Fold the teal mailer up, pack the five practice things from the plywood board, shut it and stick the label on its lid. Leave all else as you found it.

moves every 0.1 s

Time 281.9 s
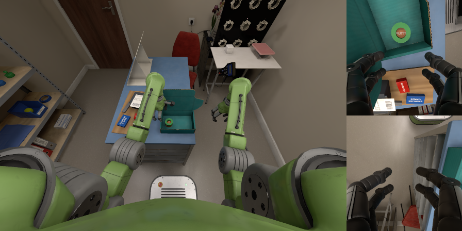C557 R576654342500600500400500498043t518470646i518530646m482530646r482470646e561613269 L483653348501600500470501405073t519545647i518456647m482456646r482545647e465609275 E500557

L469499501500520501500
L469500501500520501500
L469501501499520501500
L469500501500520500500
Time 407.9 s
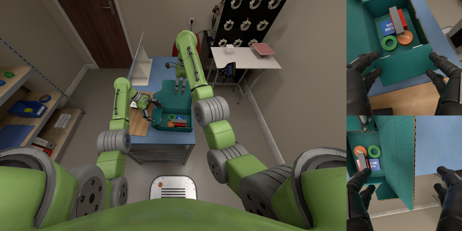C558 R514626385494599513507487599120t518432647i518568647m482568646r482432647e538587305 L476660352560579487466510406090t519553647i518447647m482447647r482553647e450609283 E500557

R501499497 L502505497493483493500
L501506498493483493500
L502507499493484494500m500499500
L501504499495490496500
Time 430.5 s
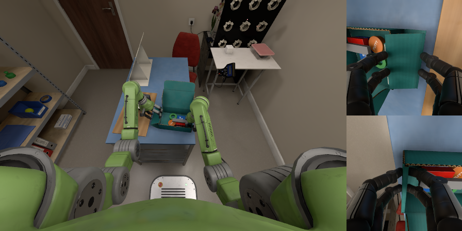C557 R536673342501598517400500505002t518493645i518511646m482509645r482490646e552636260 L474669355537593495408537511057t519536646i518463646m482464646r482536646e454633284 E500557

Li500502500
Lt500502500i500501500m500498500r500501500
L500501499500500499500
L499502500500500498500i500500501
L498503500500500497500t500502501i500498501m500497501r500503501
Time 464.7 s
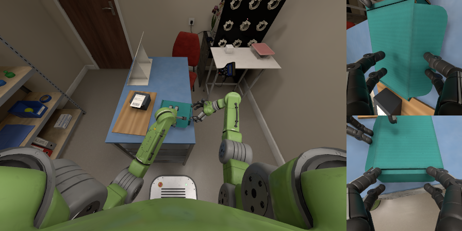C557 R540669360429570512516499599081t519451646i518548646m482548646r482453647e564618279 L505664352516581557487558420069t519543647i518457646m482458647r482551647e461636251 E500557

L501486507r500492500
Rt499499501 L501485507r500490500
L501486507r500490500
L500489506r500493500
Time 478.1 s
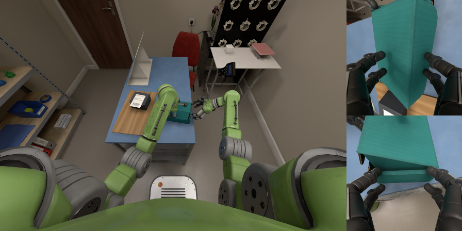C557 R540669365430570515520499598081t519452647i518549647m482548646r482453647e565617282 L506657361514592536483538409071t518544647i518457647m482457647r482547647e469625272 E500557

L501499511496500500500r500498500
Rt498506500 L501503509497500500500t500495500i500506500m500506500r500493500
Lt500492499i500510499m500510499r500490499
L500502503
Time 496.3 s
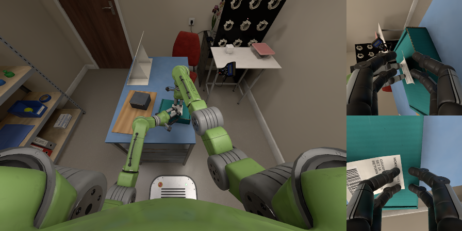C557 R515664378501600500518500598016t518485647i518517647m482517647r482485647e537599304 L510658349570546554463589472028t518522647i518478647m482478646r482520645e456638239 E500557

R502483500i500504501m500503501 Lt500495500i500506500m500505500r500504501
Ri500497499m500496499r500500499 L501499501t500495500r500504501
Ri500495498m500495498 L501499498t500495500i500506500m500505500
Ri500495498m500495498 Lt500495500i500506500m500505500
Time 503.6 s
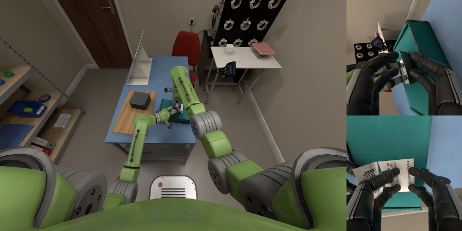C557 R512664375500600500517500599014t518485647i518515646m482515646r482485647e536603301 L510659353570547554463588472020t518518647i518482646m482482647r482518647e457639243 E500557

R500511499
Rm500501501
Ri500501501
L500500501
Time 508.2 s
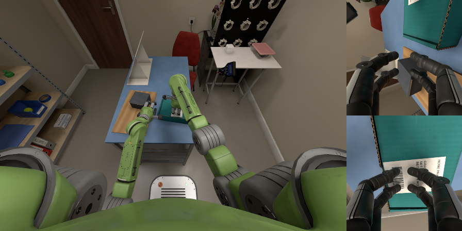C557 R511665361500600501517499599012t518486647i518514646m482514646r482485646e538607289 L471652361512547588494588454020t518518647i518482646m482482647r482518647e455636230 E500557

Ri500503501
R500503498m500503502
R500493498i500503502e500500500 Le500499500
R500483497m500504502e500495500
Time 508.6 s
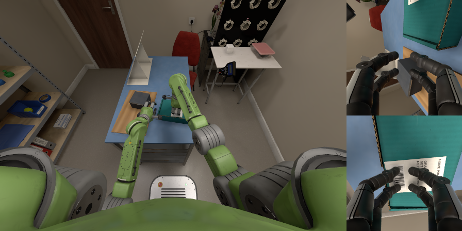C557 R510663360500600500517500599015t519485647i518516647m482516647r482485647e538607289 L471653360512547587494588453020t518518647i518482646m482482647r482518647e455636230 E500557

R500483494i500501500m500501500e500496496
R500492489t499500499i500498499m500499499e500497497 Le500503500
R500503490m500498499e501504494 Le500504501
R500509495
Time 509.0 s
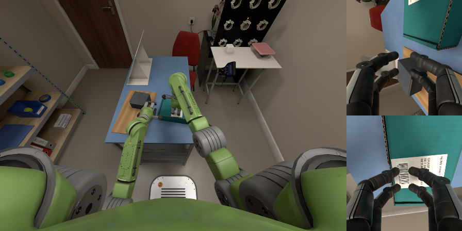C557 R510661358500600500517500599015t518485646i518515647m482516647r482485647e538607286 L471652360512547588494588454020t518518647i518482646m482482647r482518647e455637230 E500557

R500514499
R501516500
R501510500
hold
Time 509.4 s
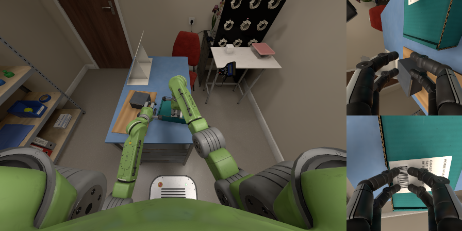C557 R510665358500600501517499599013t518485646i518514646m482514646r482485647e538609286 L471652360512547588494588454020t518518647i518482646m482482647r482518647e455637230 E500557

Rr500501500
R500504498i500501501
R500497498
R501488498t500497501i500505501m500505501r500497500
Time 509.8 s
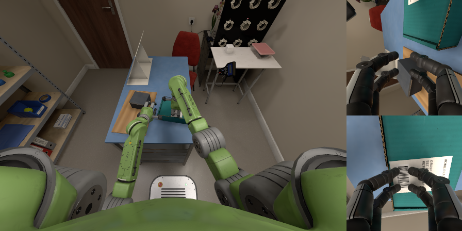C557 R510664358500600500517500599014t518485646i518515647m482515647r482485647e538609286 L471653360512547588494588453020t518518647i518482646m482482647r482518647e455636230 E500557

R505474499t500492500i500510500m500509500r500492499
R511466499t500498500i500503500m500503500r500497500
R521467498t500495500i500506500m500506500r500494500
R532474498t500493500i500507500m500507500r500492500
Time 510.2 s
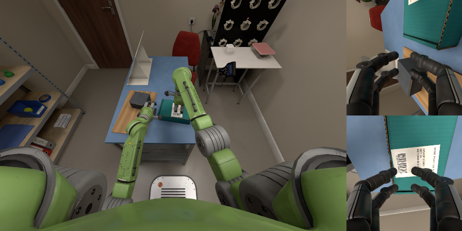C557 R516652358500600501517499599027t518479647i518522647m482522647r482479647e540603286 L471652360512547588494588454020t518518647i518482646m482482647r482518647e455636230 E500557

R543481500t500492500r500492500
R549484501m500505500
R552485500e519497499 Le500499501
R552485500
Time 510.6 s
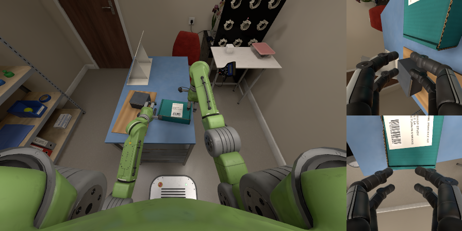C557 R536646358500600500517500599039t518472647i518528647m482528647r482472647e547601284 L471653360512547587494588453020t518518647i518482646m482482647r482518647e455636230 E500557

R551486500
R547487499
R530491499
R512496499
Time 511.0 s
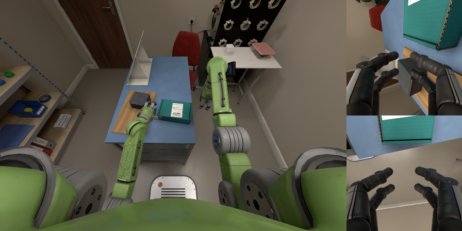C557 R551641359500600500517500599040t518472647i518528647m482528647r482472647e554599284 L471653360512547588494588453020t518518647i518482646m482482647r482518647e455636230 E500557

hold
hold
hold
hold
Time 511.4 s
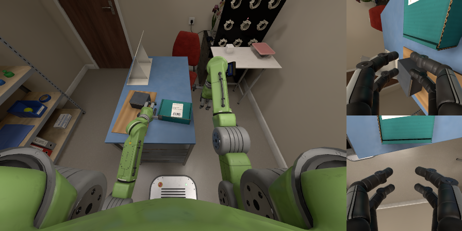C557 R551641359500600500517500599040t518472647i518528647m482528647r482472647e554599284 L471653360512547588494588453020t518518647i518482646m482482647r482518647e455636230 E500557

L500499498
hold
L500499498
hold
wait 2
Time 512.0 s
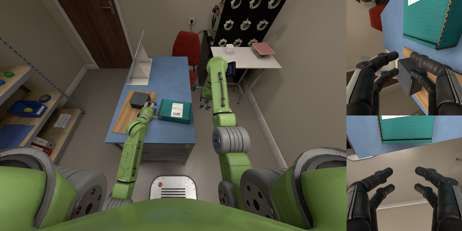C557 R551641359500600500517500599040t518472647i518528647m482528647r482472647e554599284 L471652360512547588494588453020t518518647i518482646m482482647r482518647e455636229 E500557

L493482500t500506500i500495500m500494500r500505500
L485465502t500511500i500489500m500489500r500511500
L482456503t500511500i500489500m500489500r500511500
L483460502
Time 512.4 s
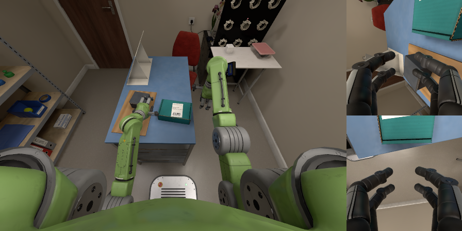C557 R551641359500600500517500599040t518472647i518528647m482528647r482472647e554599284 L466641361512547588494588454038t518528647i518474647m482473647r482527647e456634232 E500557

L489474501
hold
L499499499
hold
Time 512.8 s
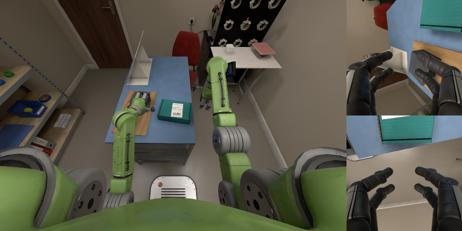C557 R551641359500600500517500599040t518472647i518528647m482528647r482472647e554599284 L463635361512547587494588453044t518530647i518470647m482470647r482530647e457633234 E500557

hold
hold
hold
hold
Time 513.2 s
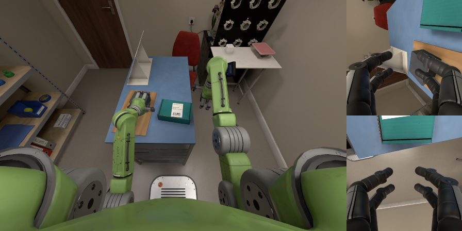C557 R551641359500600500517500599040t518472647i518528647m482528647r482472647e554599284 L463635361512547588494588453044t518530647i518470647m482470647r482530647e457633234 E500557

hold
hold
hold
hold
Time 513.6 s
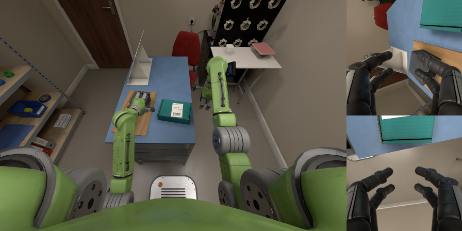C557 R551641359500600500517500599040t518472647i518528647m482528647r482472647e554599284 L463635361512547588494588453044t518530647i518470647m482470647r482530647e457633234 E500557

done
